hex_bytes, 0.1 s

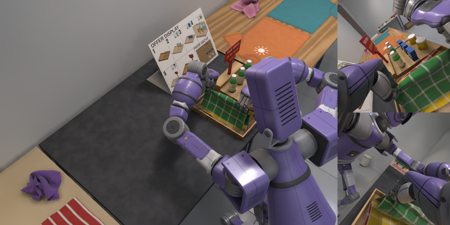R 326 1143 967, -21 95 -24, -62 -32 -71, 0, tips 13 54 121, 22 64 127, 4 65 126, -12 65 122. L 173 1140 1097, 0 100 0, -66 0 -75, 0, tips 16 -30 123, 20 -44 123, 4 -42 123, -12 -47 121. Base. Camera 1256, -2 77 64, 100 3 0

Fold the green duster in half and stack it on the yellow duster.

7F98567DC79B809805FFF80080080080080080080080080080080080080384F7C3800800800FFF800800800800800800800800800800800800800800800
